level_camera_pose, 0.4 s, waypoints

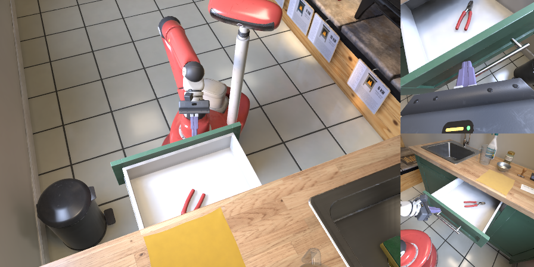R -13 1034 733, 2 64 -77, -100 0 -3, 0. Camera 1875, 1 82 58, 100 -1 0
R497758433502564423400500497000

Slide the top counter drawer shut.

R501759421503561421400498494000
